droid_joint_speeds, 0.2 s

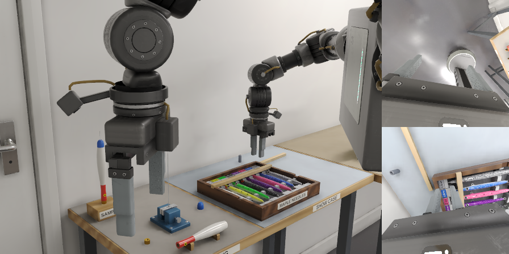R joints 70 83 -94 99 -66 -6 50, 350 -586 89, -1 0 -100, -82 57 1, 24. L joints -31 136 22 120 -54 24 149, 436 410 338, 0 0 -100, 0 -100 0, 110. Torso joints 798. Camera 266 880 571, 21 -94 -26, -98 -22 0

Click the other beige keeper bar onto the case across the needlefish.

[-0.12, 0.17, 0.03, -0.84, 0.17, 0.41, -1.02, 0.78, 0.00, 0.00, 0.00, 0.00, 0.00, 0.00, 0.00, 0.00, 0.000]
